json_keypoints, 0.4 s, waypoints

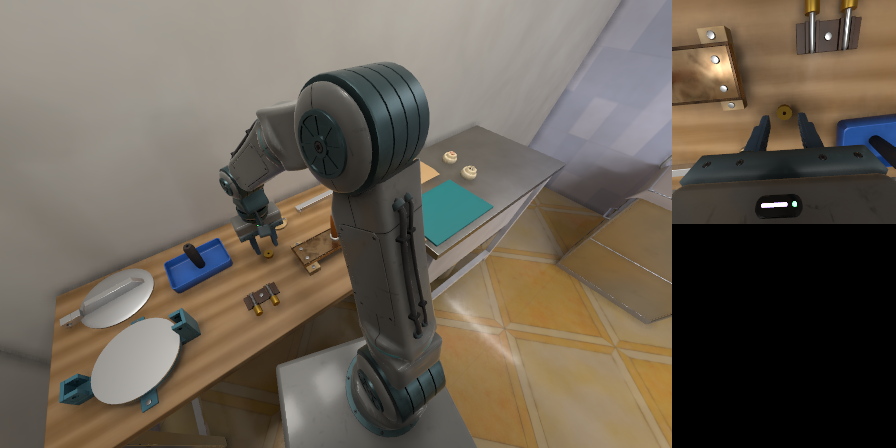R 443 192 50, -1 -1 -100, -31 95 0, 40. Camera -1 127 580, 65 -20 -74, -29 -96 0
{"arm": {"points": [444.3, 192.4, 169.8, 452.0, 163.4, 49.8, 433.7, 220.1, 49.8]}}

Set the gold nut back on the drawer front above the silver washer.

{"arm": {"points": [444.2, 192.6, 134.7, 452.3, 164.2, 14.7, 434.0, 220.9, 14.8]}}
